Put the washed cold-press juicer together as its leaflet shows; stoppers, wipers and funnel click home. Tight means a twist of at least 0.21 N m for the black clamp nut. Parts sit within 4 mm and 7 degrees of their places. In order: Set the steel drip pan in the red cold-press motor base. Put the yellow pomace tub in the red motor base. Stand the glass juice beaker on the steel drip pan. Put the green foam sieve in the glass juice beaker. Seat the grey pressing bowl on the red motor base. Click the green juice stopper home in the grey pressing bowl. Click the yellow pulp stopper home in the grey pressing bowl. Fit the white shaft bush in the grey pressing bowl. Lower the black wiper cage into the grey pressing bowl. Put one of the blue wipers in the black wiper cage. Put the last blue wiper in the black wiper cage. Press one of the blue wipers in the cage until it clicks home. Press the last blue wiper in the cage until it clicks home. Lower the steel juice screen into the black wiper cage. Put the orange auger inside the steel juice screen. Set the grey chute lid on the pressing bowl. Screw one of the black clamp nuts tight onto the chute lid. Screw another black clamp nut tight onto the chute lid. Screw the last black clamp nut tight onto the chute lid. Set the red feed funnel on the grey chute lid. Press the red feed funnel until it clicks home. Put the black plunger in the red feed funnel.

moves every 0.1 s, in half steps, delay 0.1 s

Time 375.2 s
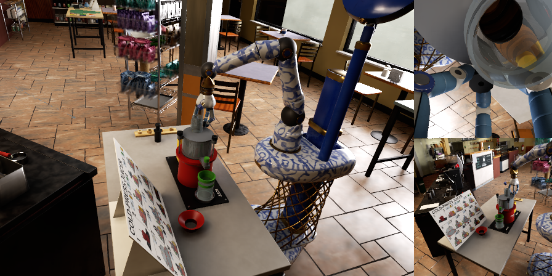C530 R510651551499600500444500583019t500481645i515505645m486511646e587559549

Rt500523487i469491479m526477478
R497496500499504502500t500525486i465491476m527473475
Rt500525485i464492475
R500496500500502500500m527472474
R500496500500516500500i464493475m526472474
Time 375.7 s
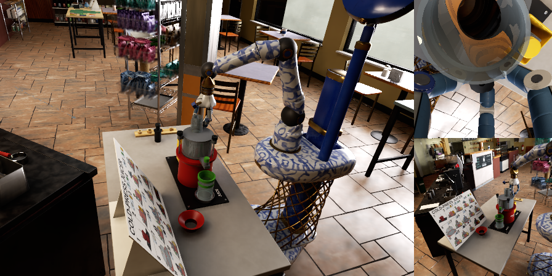C530 R510651551499600500460500592019t500482645i516503645m488513646e587559549

R499496502500528500500
R500496500500520500500i463494475m526471474
hold
Ri463495475m525470474
hold
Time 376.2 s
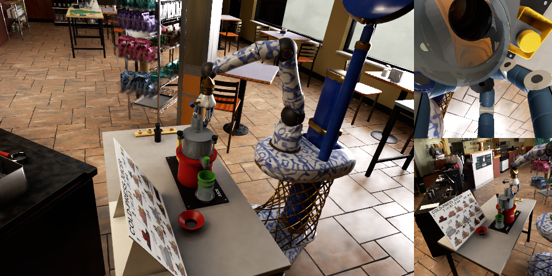C530 R510651551499600500473500596019t500482645i516503645m488513646e587559548

hold
R500498500t501525485i463496475m525469473
R500498500500510500500
R500496500500524500500e503500490
R500496500500526500500t501525486i463496476m526468473
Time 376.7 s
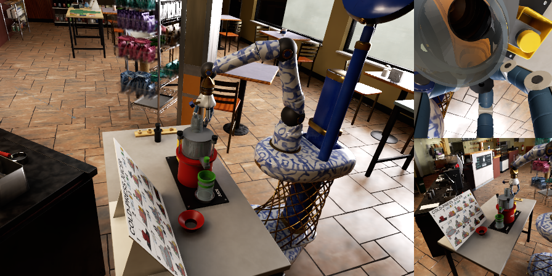C530 R510651551499600500475500597019t500482645i515504645m486512646e586559548

hold
R500496500499506502500
Rt501525485i463497476
R500498500500502500500
R500498500500506500500t501525485i463498476m526467472
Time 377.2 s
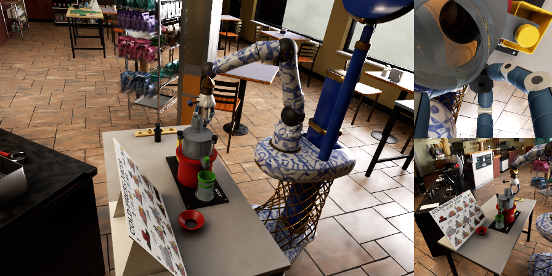C530 R510651551499600500486500599019t500482645i515505645m485512646e586559547

R502496501500514500500
R502496501500514500500
hold
Rt501525486i463499477m526467472
hold
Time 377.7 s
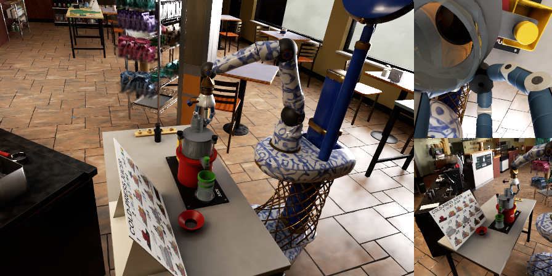C530 R510651551499600500492500600019t500482645i514505645m485511646e586559547

hold
R503496500t501513494i480495489m519484488
R503494500t500499500i500499500m501500500
R503492500i501500500m500501500
R501488498t500499500i501501500m499500500
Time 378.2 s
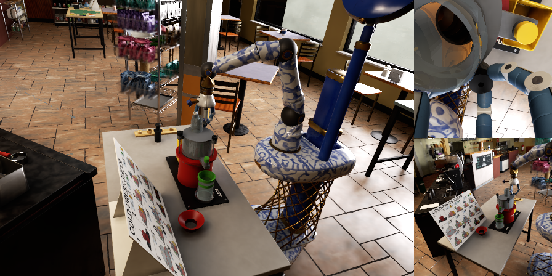C530 R510651551499600500492500600022t500480646i516505646m484512647e587559547

R500472500500502500500t500499499i500501499m499500499
R500452500t500498499i501502499m498500499
R498432489t500491500i508507500m492504499
R498422472t500485501i514510501m487506500
R495430445t500481501i517512501m484508500
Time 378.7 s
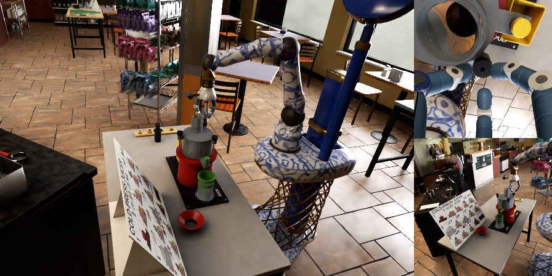C530 R510640550499600500493500600029t500477645i519508645m481513646e590558548

R491448417500498500500t500480501i517511501m483508501
R488476400t500481500i517511500m483509500
R490498394500498500500t500481500i517510500m483509500
R490516394498496499500t500482500i517510500m483509500
R489528396498496499500t500482500i517510500m483509500
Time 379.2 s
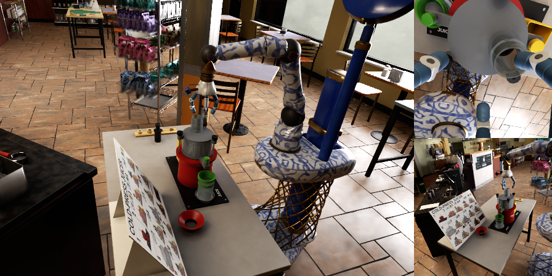C530 R508630524499600500492500600092t500444646i546526647m454527647e587561540

R488538400499496502500t500489500
R492544403499496502500
R491550407
R491556407497498500500
R491562410497496500500
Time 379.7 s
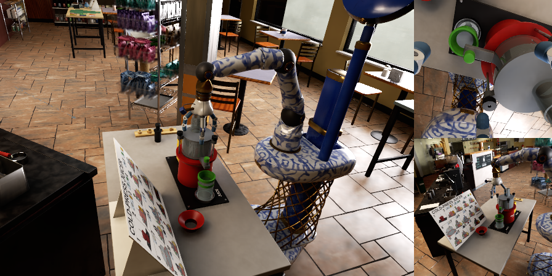C530 R505642497499600500489500599122t500431647i560534647m440534647e580570526

R492564415499496502500
R491570420
R492572423499498502500
R491576427
R492580430499498502500
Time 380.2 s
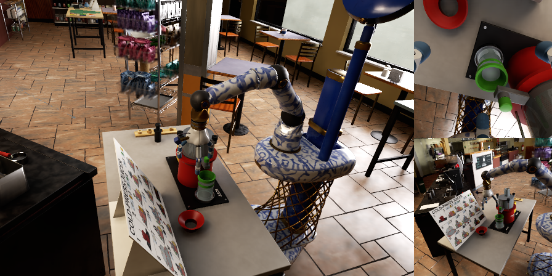C530 R504658476499600500486500599122t500430647i560534647m440534647e574581515

R492584433
R494586434497498500500
R492588440497498500500
R493588445499498502500
R494578454
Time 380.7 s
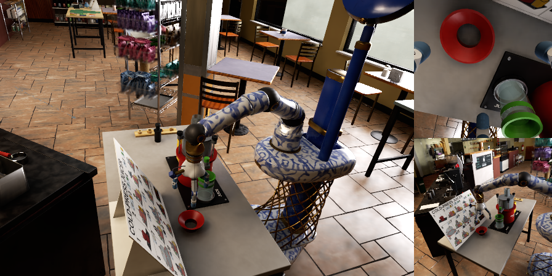C530 R502684456499600500485500599122t500430647i560534647m440534647e565605502

R495564466
R495546479
R498528486
R497512493
R498504499
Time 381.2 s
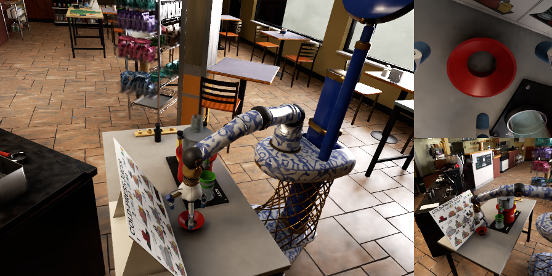C530 R501698448499600500484500599122t500430647i560534647m440534647e562617500

hold
hold
R510516507
R519536514
R516542512
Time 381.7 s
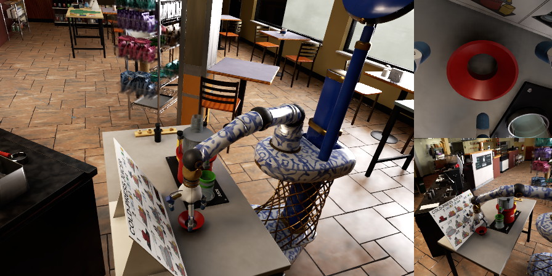C530 R502700449499600499484500599122t500430647i560534647m440534647e563616499

R507538507
R502524504
hold
hold
hold
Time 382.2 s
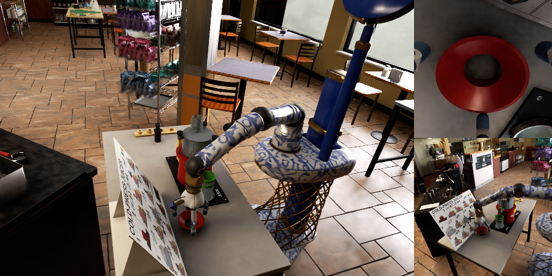C530 R504707451499600499484501599122t500430647i560534647m440534647e564616499

Rt500507500i496498500m504498500
hold
Ri496498500
Ri496498500m504498500
Ri496498500m504498500
Rt500501500i496498500m504498500
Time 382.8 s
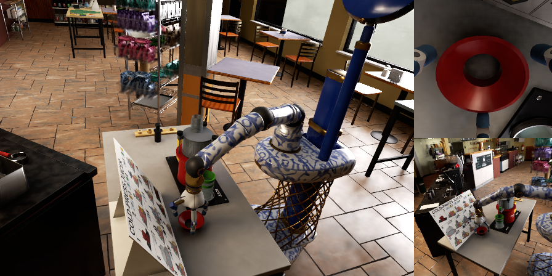C530 R504707451499600499484501599109t500437647i554531647m446531647e564616499

Rt500502500i496498500m504498500
Rt500503500i496498500m504498500
Rt500503500i496498500m504498500
Rt500503500i496497500m504498500
Rt500503500i496497500m504498500
Rt500499500i499500500m501500500
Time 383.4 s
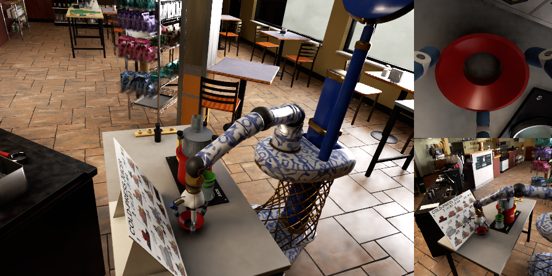C530 R504707451499600499484501599100t500441646i549528647m450529647e564616499

Rt500503500i495498500m505497500
Rt500507500i490495500m509494500
R502486501
R500464503t500508501i490494500m510494500
R501438513
R500418527t500508500
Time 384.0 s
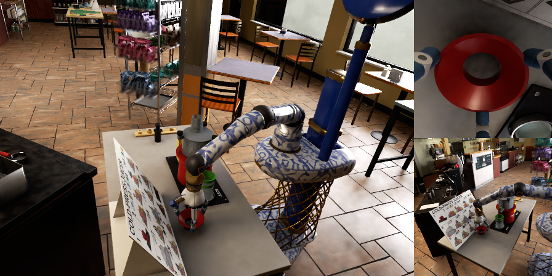C530 R504702451499600499484501599097t500441647i548528647m452527647e565611500

R501408540
R499406549
R497406555
R498410558501498498500
R498412560
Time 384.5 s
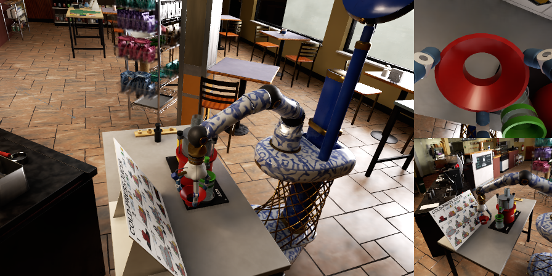C530 R503677463498600499484501599096t500442647i548528647m452527647e570590509

R499412563
R499414563
R498416568
R497418569
R498420570
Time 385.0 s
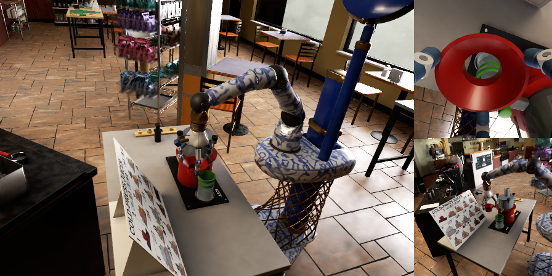C530 R503656479499600499483501599096t500442647i548528647m452527647e574578518

R497422572
R498424575
R498428578500498500500
R499430580
R498436585
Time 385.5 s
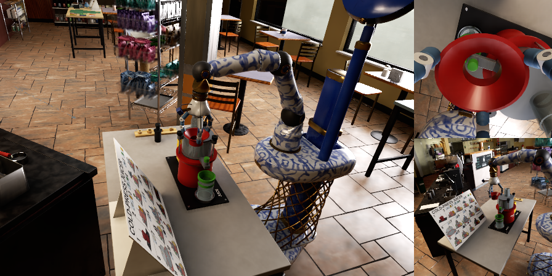C530 R503635500499600499483501598096t500442647i548528647m452527647e579568530

R497444589
R498454595
R497468599
R498490592
R498512578i492493500
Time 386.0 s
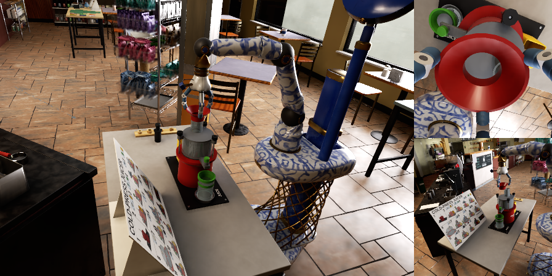C530 R502621525498600498482501598096t500442647i548528647m452527647e583562541

R498516550
R498508523
hold
hold
hold
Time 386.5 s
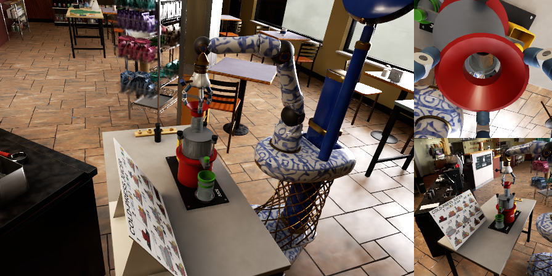C530 R501623537499600499483501598096t500441647i548527647m452527647e583561545

R502512501
R502526504497500500500
R502534504i491495500m508494500
R500532503e500502493
R500520500
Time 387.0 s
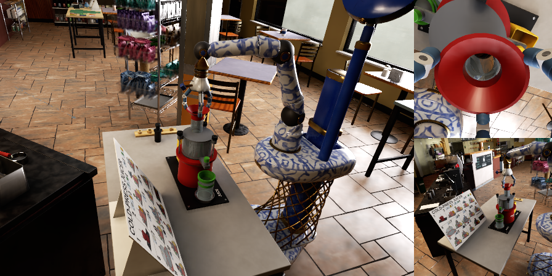C530 R502629538499600498483502598095t500442647i548527647m454527647e583561545

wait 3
Rt500506500i494496500m505496500
Rt500502500i498499500m502499500
Rt500499500i501500500m499500500
Rt500499500i501501500m499501500
Rt500498500i502501500m498501500
Rt500498500i502501500m498501500
Rt500495500i505503500m494504500
Rt500497500i505503500
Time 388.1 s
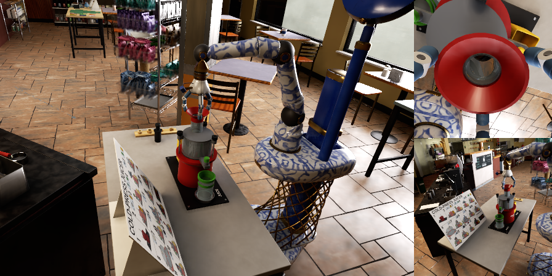C530 R502631538499600498483502598100t500439646i550528647m451528647e583561544

Rt500499500
hold
Rt500501500i501501500
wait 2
R501494498503500500500
R501488498
R501484498503500500500
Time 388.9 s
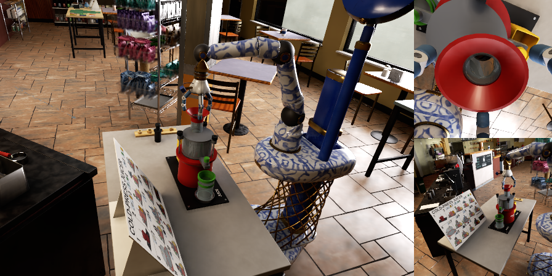C530 R502630537499600499483501598109t500437646i554531647m446531647e583561544

R500482500
R500488500
R500496500
hold
hold
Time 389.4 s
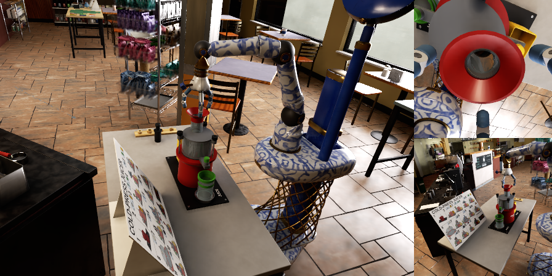C530 R502627537499600500483500598109t500437646i554531647m446531647e583561544

Rt500506500i496498500m504498500
Rt500512500i491495500m509495500
Rt500512500i490495500m510494500
Rt500501500i495498500m505497500
Rt500516498i476486496m524486496
Rt500496500i497498500m502499500
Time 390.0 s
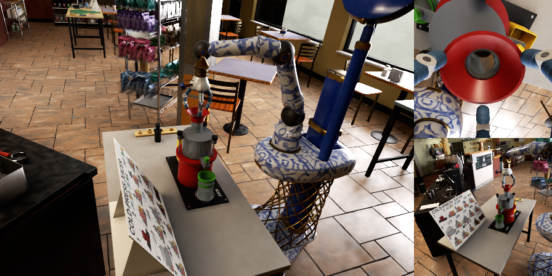C530 R502627537499600500483500598089t500448647i546527647m455526647e583561544

Rt500498500
Rt500499501i506503501m494504501
Rt500501500i505503500m495503500
hold
R500502500t500499500
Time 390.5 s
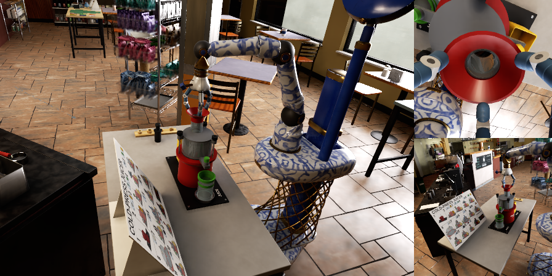C530 R502627537499600500483500598080t500451647i541524647m459524647e583561544

R500508500
R500512500
R500516500
R500524500
R498526499
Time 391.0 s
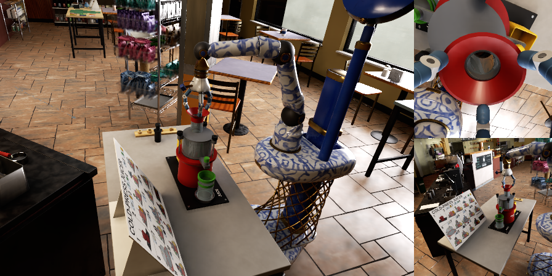C530 R502628537499600500483500598084t500450647i544525646m457525646e583561544

R498528499
R498530499
R498532499t500501500m500500503
Ri498501501
hold
Rm499499504
hold
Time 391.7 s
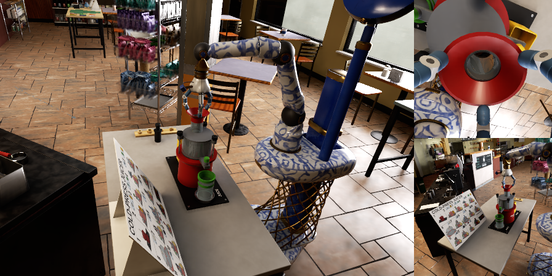C530 R502629537499600501483499598085t500450646i544525646m457525645e583562543

Ri498501502
Rm499499504
R498534499i497501502m499499504
hold
Rm499499504
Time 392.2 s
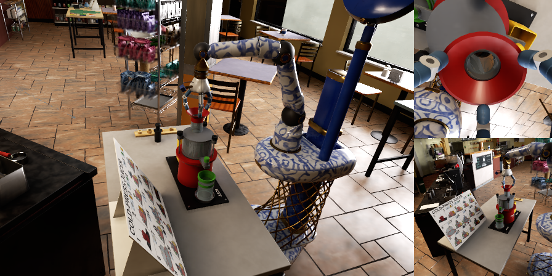C530 R502629537499600502483498598084t500450646i544525647m457525646e582562543

hold
Rt500501501m498499504
R497530500t500506500i494498500m505496501
R497520500t500511500i490495500m510494501
R498504499t500512500i489495500m510494500
R498482499t500501500i489494500
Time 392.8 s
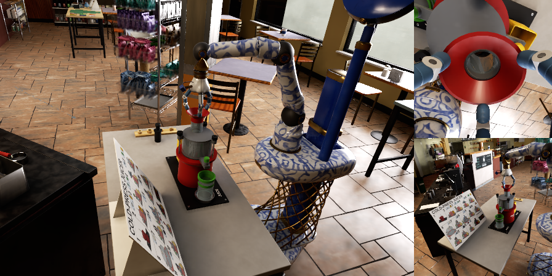C530 R502628537500600502482498598080t500453647i542525647m458525647e582562543

R494464508i500500499m510494500
R486450522496500505500t500509498i490493497m509495498
R471466541499500504500t500532490i468481486m532481485
R453490562501500506500t500501500i499499500m501499500
R444506578503500507500t500497502i502501503m495503503
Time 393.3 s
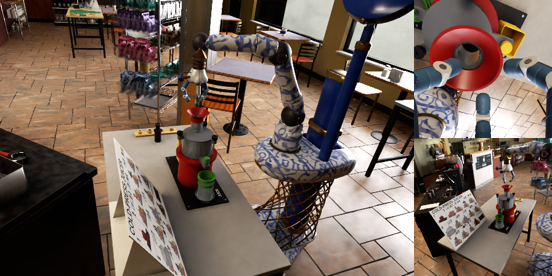C530 R495620546497600501482499598028t500474642i520511641m485509640e578564546

R443516582503502510500t500496503i505503504m490506505
R441526581503502510500t500502501i502501502m494504502
R443532579502500511500
R444538578503500512500
R445544576503502512500
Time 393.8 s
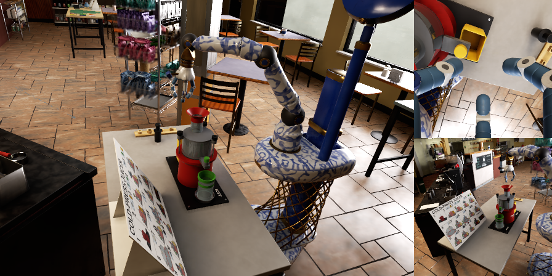C530 R481626566490599502483496599050t500466646i529517647m472517646e568569550

R446550572503502512500m499500500
R447554570505502511500
R451560568505502511500
R452564566505500511500
R454566563503500510500
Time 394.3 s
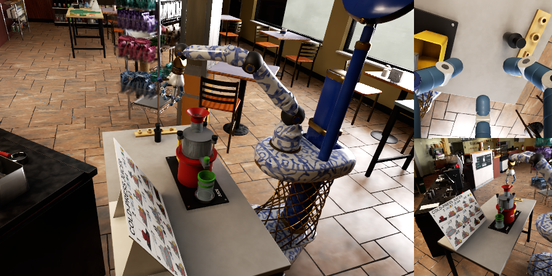C530 R466641585481598506485491599052t500466647i529517647m471517647e557578557

R454570560503500510500
R456576557501500508500
R460578555501502508500
R461582551501502508500
R463586547503500507500
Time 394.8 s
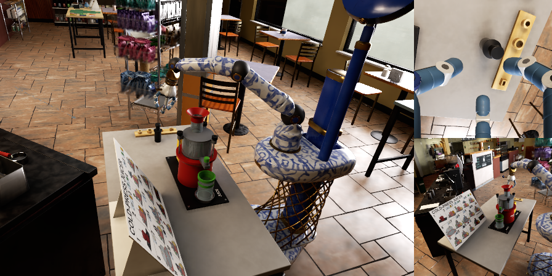C530 R454661602474596508487489598052t500466647i529517647m471517647e546591567

R468582541
R475572531502500504500
R482556522
R489536515500500503500
R494520508
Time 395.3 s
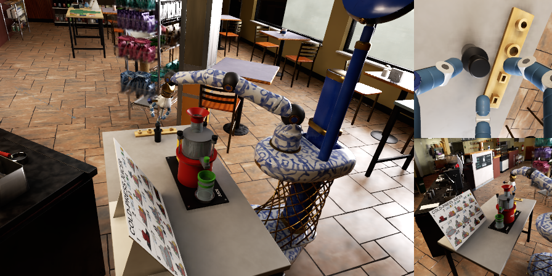C530 R447680611472596509487487598052t500466647i529517647m471517647e539607575

hold
hold
hold
R500518500
R500534500
R500540500
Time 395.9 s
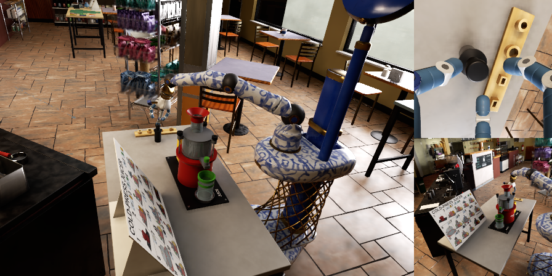C530 R446683611471595509487487598052t500466647i529517647m471517647e538610576

R500534500
R500520500
hold
hold
hold
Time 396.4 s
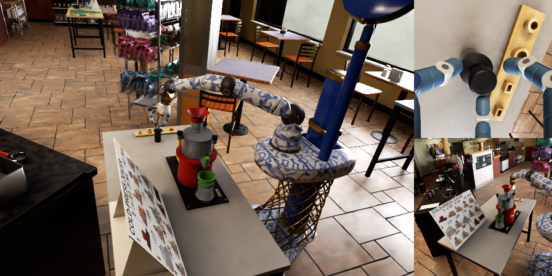C530 R446690612471595509487487598052t500466647i529517647m471517647e537613576

Rt500505500i495497500m504498500
hold
Rt500505500i495497500m504498500
Rt500505500i495497500m504498500
Rt500505500i495497500m504498500
Rt500505500i495497500m504498500
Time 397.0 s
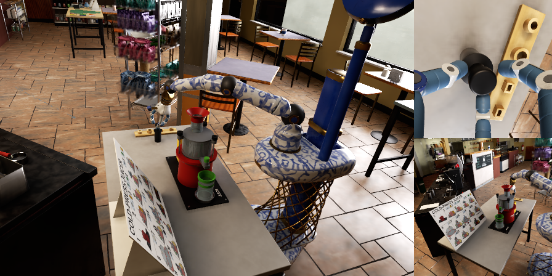C530 R446690612471595509487487598039t500473647i523513647m476514647e537613576

Rt500505500i495497500m504497500
Rt500505500i495497500m504497500
Rt500501500i495497499m504497500
Rt500507497i490494495m509495496
Rt500515492i480489488m519489489
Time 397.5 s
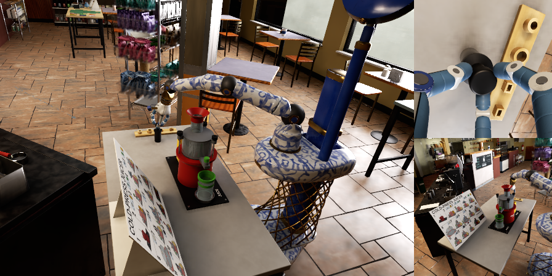C530 R446690612471595509487487598029t500477647i519511648m479512647e537613576

Rt500522488i473485482m526485483
R500486500t500521489i475485483
R501464498t500520490i476485484
R507442490
R518424476
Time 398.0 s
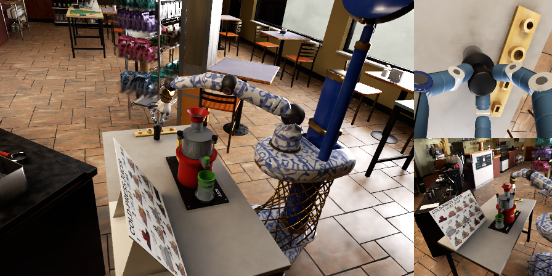C530 R446685611471595509487487598026t500479646i516510646m480511646e538611576

R526414464
R532412459
R534414456
R535416451e539436457
R536416450e540440458
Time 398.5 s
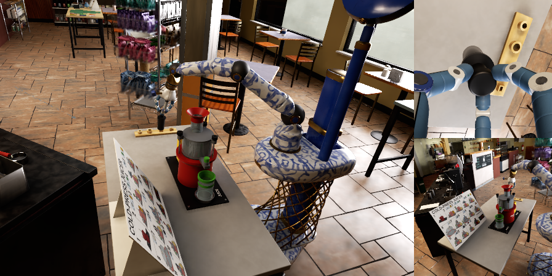C530 R454662601470595509487487598026t500479646i516510646m480511646e546591567

R538418448
R538420448
R538422448498498499500
R539420447
R541422446
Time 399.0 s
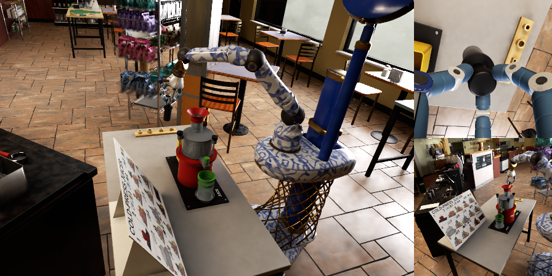C530 R466638585470595508486488598026t500479646i516510646m480511646e562573556

R540422445i477485485
R540424445
R541426443
R542426442501498498500
R543428440
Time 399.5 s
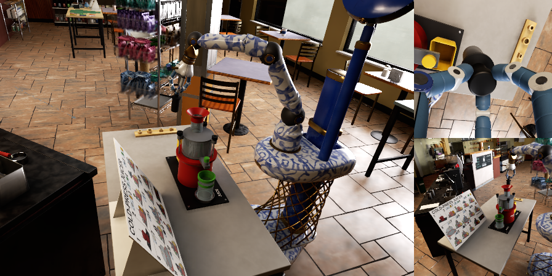C530 R478617570470595508485487598026t500479646i517509646m480511646e576564551

R543430440
R545430438
R546432437
R548438434498498499500
R550444430
